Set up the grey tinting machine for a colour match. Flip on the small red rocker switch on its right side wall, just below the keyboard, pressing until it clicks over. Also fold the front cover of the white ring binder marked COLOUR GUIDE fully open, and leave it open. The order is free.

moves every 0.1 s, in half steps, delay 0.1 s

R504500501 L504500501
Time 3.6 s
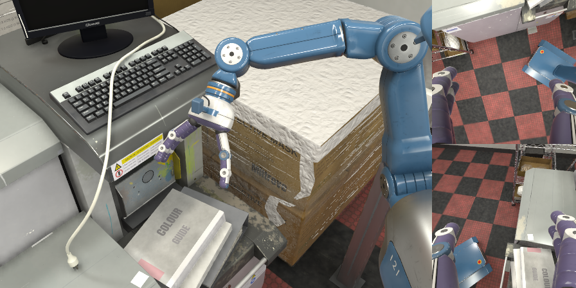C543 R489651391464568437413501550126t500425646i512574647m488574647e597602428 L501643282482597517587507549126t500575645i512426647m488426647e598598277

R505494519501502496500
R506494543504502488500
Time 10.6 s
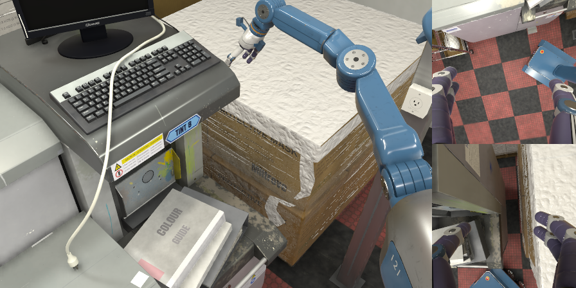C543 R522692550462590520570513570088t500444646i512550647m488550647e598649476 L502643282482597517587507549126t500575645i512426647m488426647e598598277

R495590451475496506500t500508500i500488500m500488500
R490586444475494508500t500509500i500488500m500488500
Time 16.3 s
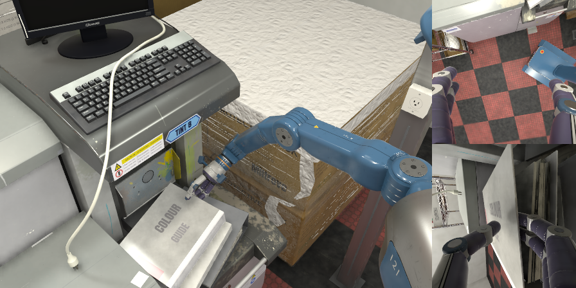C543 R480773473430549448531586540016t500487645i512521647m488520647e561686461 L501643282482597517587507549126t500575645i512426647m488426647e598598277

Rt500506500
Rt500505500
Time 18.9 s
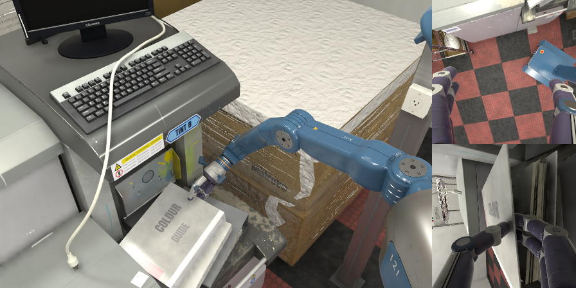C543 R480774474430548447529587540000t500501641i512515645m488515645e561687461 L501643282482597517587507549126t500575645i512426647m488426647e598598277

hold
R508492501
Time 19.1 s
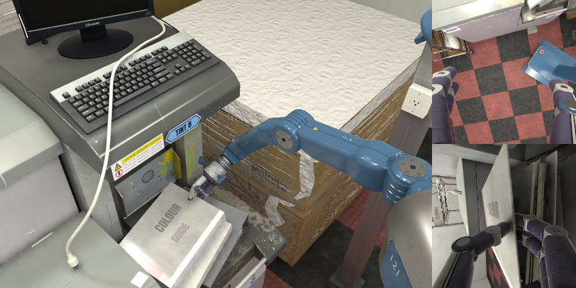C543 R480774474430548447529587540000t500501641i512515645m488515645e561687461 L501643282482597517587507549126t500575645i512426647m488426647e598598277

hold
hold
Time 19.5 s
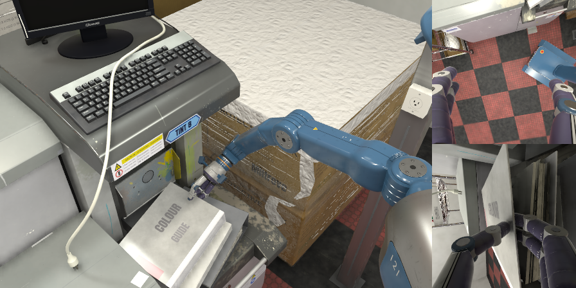C543 R480774474430548447529587540000t500501641i512515645m488515645e561687461 L501643282482597517587507549126t500575645i512426647m488426647e598598277

R514492512
R519492523
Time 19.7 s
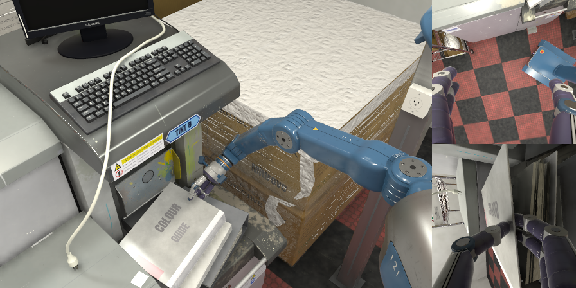C543 R480774474430548447529587540000t500500641i512515646m488514645e561688461 L501643282482597517587507549126t500575645i512426647m488426647e598598277

R522490527502498502500t500510495i500488496
R521480521507490507500
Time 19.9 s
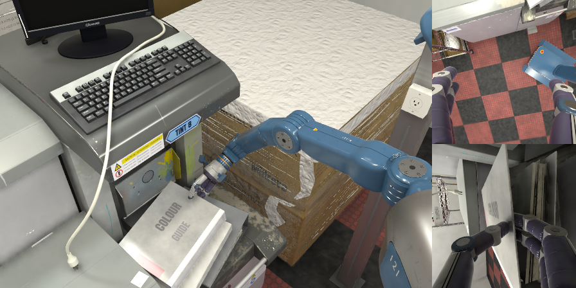C543 R481774476430548447529587540000t500500642i512515646m488514646e562689461 L501643282482597517587507549126t500575645i512426647m488426647e598598277

R519468509514484514500
R516460498519480519500t500511494i500487495m500488496
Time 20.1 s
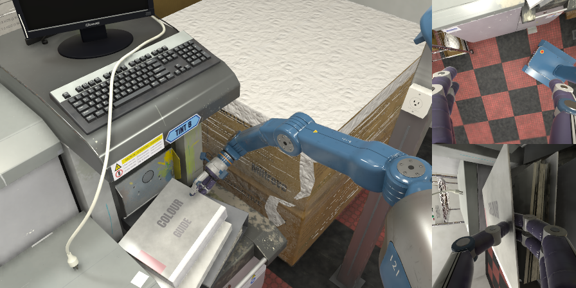C543 R482773478430547446528587541000t500500642i512515646m488514646e563691462 L501643282482597517587507549126t500575645i512426647m488426647e598598277

R517458494521478521500
R517460494521476523500
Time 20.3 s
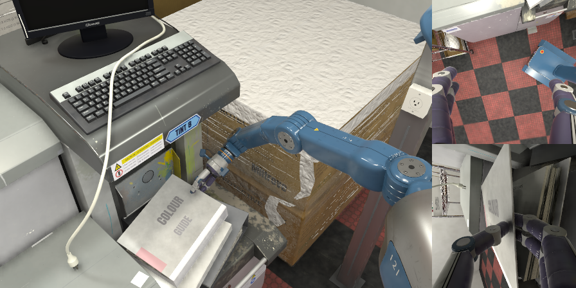C543 R482770478431546444517586549000t500500642i512515646m488514646e564689463 L501643282482597517587507549126t500575645i512426647m488426647e598598277

R519462495521478523500
R519460493521478523500t500513493m500488495
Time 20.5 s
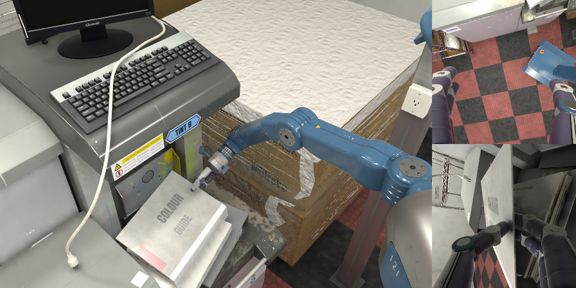C543 R483767478432545442509584554000t500500642i512515646m488514646e564687463 L501643282482597517587507549126t500575645i512426647m488426647e598598277

R522462491521478523500
R524464489521478523500
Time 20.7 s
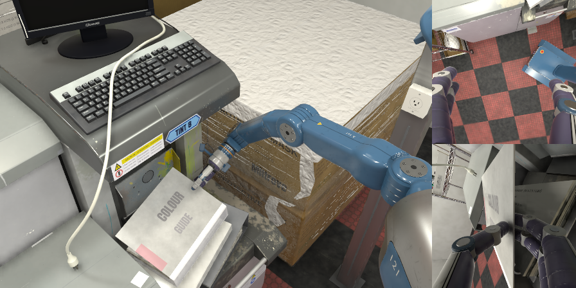C543 R484763477433543439495579561000t500500642i512515646m488513646e565684464 L501643282482597517587507549126t500575645i512426647m488426647e598598277

R524464487521478523500
R526464488519478523500
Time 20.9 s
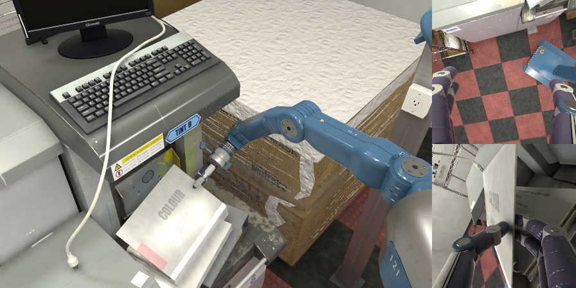C543 R485760475435541437483574565000t500500643i512515646m488513646e566682466 L501643282482597517587507549126t500575645i512426647m488426647e598598277

R526466486519478525500
R528468486519478525500
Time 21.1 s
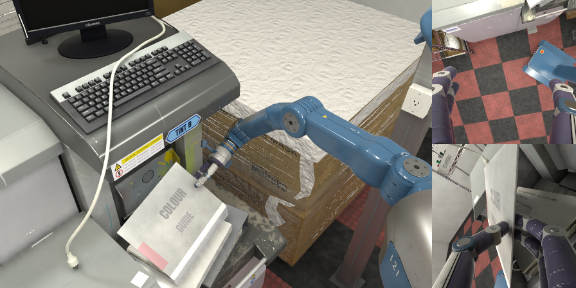C543 R487757474436540434472568568000t500500643i512515646m488513646e567679467 L501643282482597517587507549126t500575645i512426647m488426647e598598277

R529468484519478525500
R531470484519480525500
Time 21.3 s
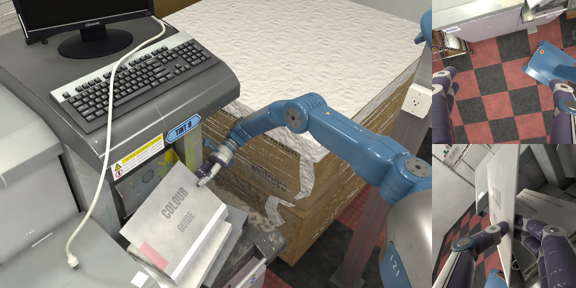C543 R488755473437539432464562569000t500500643i512515646m488513646e569676468 L501643282482597517587507549126t500575645i512426647m488426647e598598277

R533472483519480525500
R535472481518480527500
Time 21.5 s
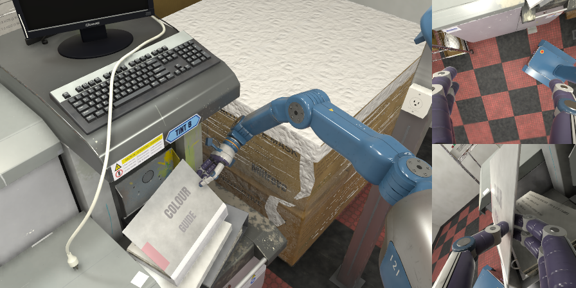C543 R490753471439537430453554570000t500500643i512515646m488513646e571674469 L501643282482597517587507549126t500575645i512426647m488426647e598598277

R535474481516478527500
R535478481516480527500
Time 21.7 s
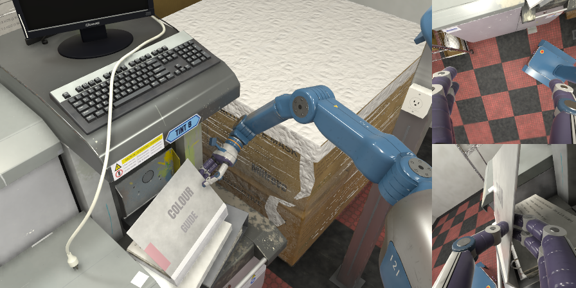C543 R493750469441536428444545569000t500500643i512515646m488513646e574671471 L501643282482597517587507549126t500575645i512426647m488426647e598598277

R537480481517480525500
R539482479516480527500
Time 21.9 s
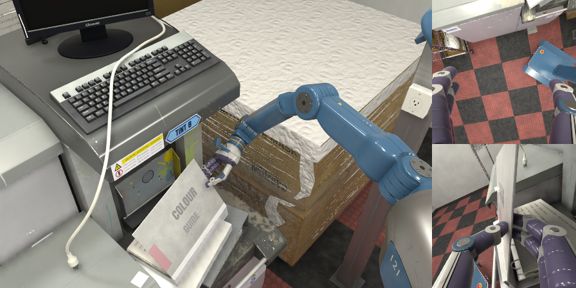C543 R496748466443534425433533566000t500499643i512514646m488513646e576670472 L502643282482597517587507549126t500575645i512426647m488426647e598598277

R539484479516480527500
R539486479514480528500
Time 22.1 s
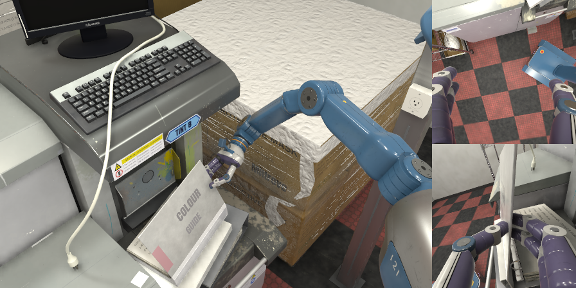C543 R499747464445533423425522563000t500499643i512514646m488513646e580669474 L501643282482597517587507549126t500575645i512426647m488426647e598598277

R539488481514482526500t500514491i500489496
R533490485511486522500
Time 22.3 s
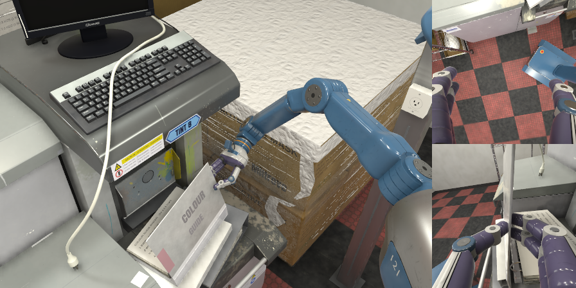C543 R502746462447531421419511558000t500499643i512514646m488513646e582669475 L502643282482597517587507549126t500575645i512426647m488426647e598598277

R528490488510490516500
R521492493505494509500
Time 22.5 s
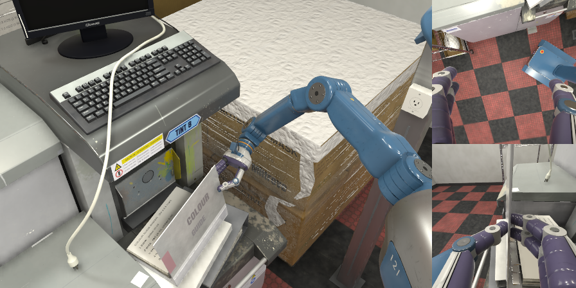C543 R505746460449529419416502554000t500499643i512514646m488513646e585669476 L502643282482597517587507549126t500575645i512426647m488426647e598598277

hold
hold
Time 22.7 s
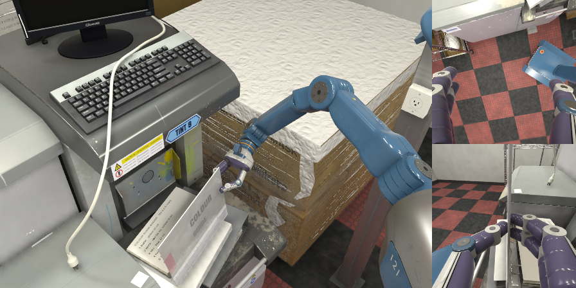C543 R506746459449529419415497552000t500499643i512514646m488513646e586669477 L502643282482597517587507549126t500575645i512426647m488426647e598598277

hold
R516490498506496503500t500511493i500492497m500491496
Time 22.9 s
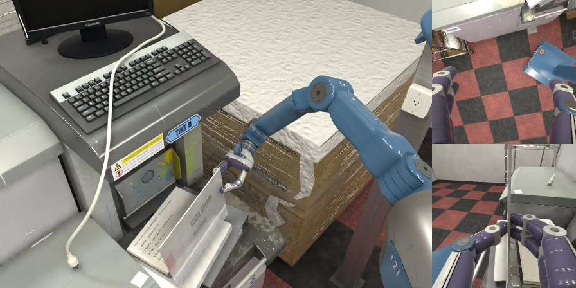C543 R506746459449529419415497552000t500499643i512514646m488513646e586669477 L501643282482597517587507549126t500575645i512426647m488426647e598598277

R523492493509492509500t500504498i500497499m500497499
R530496486512488516500t500499500i500501500m500501500
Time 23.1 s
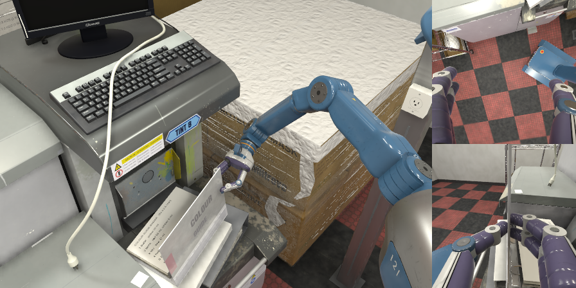C543 R507746459450529418414495551000t500499643i512514646m488513646e586669477 L501643282482597517587507549126t500575645i512426647m488426647e598598277

R537500481513484524500t500497500i500503500m500503500
R539506479512482528500t500495500i500505500m500505500
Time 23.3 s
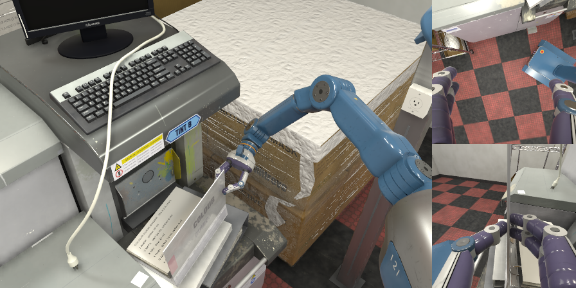C543 R509746457452529417412489547000t500498643i512515646m488514646e588669477 L502643282482597517587507549126t500575645i512426647m488426647e598598277

R537514479512484528500t500480501i500514501m500514500
R533520479512484528500t500480502i500511501m500510500
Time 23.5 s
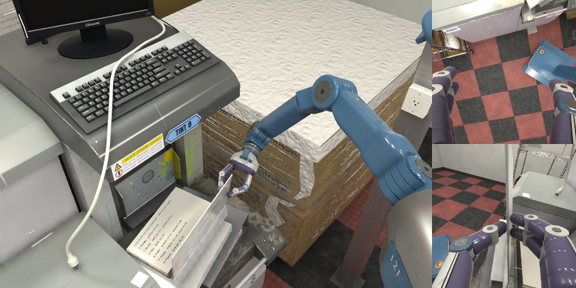C543 R512748455454528416411478541004t500495643i512517646m488516646e588670478 L502643282482597517587507549126t500575645i512426647m488426647e598598277

R533524481512484528500i500504500m500504500
R531526484512482530500t500493500i500498500
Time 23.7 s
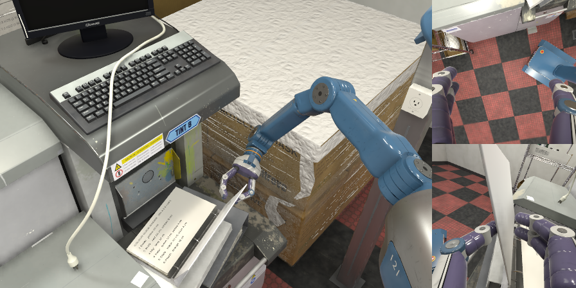C543 R514751453456527414412467535027t500481645i512526646m488525646e587671477 L501643282482597517587507549126t500575645i512426647m488426647e598598277

R528530488512482530500t500497500
R524532489510484530500
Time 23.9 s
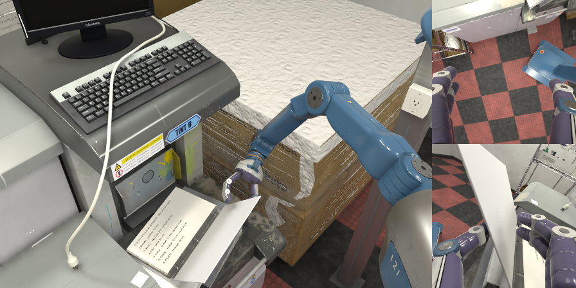C543 R517754451459525413414456528033t500475645i512526646m488525646e583672476 L502643282482597517587507549126t500575645i512426647m488426647e598598277

R521532493510484530500
R521532495510484530500
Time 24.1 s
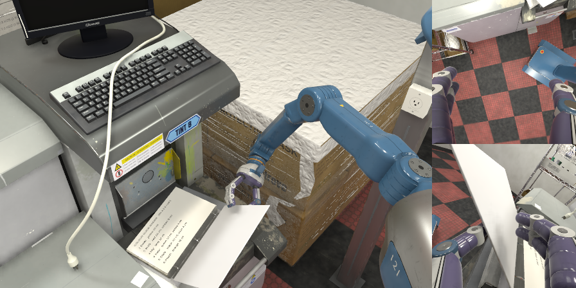C543 R519758450461524411418447521033t500474645i512524646m488524646e578675473 L502643282482597517587507549126t500575645i512426647m488426647e598598277

R521530497510484530500
R521528497510486532500
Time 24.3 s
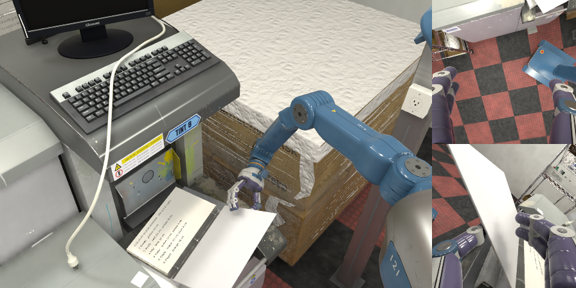C543 R521762449464523409423437515033t500473645i512524646m488524646e573679471 L501643282482597517587507549126t500575645i512426647m488426647e598598277

R519526497510486532500t500501500
R516524498508488529500t500502500
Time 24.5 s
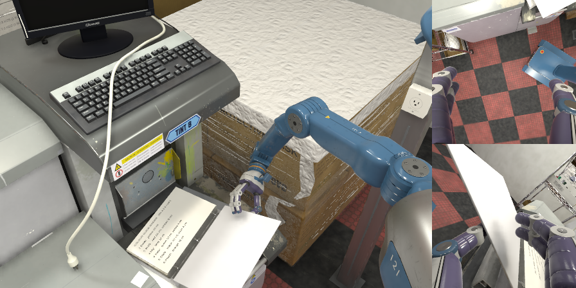C543 R523765449467521408430429509033t500473645i512524646m488524646e570683468 L501643282482597517587507549126t500575645i512426647m488426647e598598277

R514522498508488527500
R512518500507490523500
